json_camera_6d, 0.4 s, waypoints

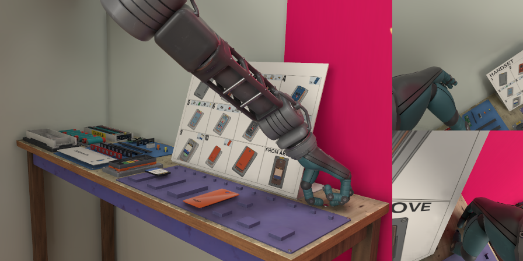R 270 161 833, 1 98 18, 100 -1 -3, 3, tips 18 33 106, 18 61 108, 6 43 74, -10 40 66. L -174 -362 1132, -2 98 18, -72 11 -68, 96, tips 15 12 123, 21 -106 124, 4 -106 125, -13 -107 122. Base. Camera 296, 2 -98 -18
{"right": {"position": [0.270, 0.161, 0.833], "rotation": [0.033, -0.181, 0.983, 0.999, -0.006, -0.035], "gripper": 0.003, "thumb": [0.018, 0.033, 0.106], "index": [0.018, 0.061, 0.108], "middle": [0.006, 0.043, 0.074], "ring": [-0.010, 0.040, 0.066]}, "left": {"position": [-0.174, -0.362, 1.132], "rotation": [0.689, 0.143, -0.711, -0.725, 0.111, -0.680], "gripper": 0.096, "thumb": [0.015, 0.012, 0.123], "index": [0.021, -0.106, 0.124], "middle": [0.004, -0.106, 0.125], "ring": [-0.013, -0.107, 0.122]}, "base": [0.000, 0.000, 0.000]}

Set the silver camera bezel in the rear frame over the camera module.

{"right": {"position": [0.269, 0.163, 0.833], "rotation": [0.034, -0.180, 0.983, 0.999, -0.006, -0.035], "gripper": 0.000, "thumb": [0.018, 0.038, 0.106], "index": [0.018, 0.056, 0.108], "middle": [0.006, 0.043, 0.074], "ring": [-0.010, 0.041, 0.067]}, "left": {"position": [-0.174, -0.362, 1.132], "rotation": [0.689, 0.143, -0.711, -0.725, 0.111, -0.680], "gripper": 0.096, "thumb": [0.015, 0.012, 0.123], "index": [0.021, -0.106, 0.124], "middle": [0.004, -0.106, 0.125], "ring": [-0.013, -0.107, 0.122]}, "base": [0.000, 0.000, 0.000]}
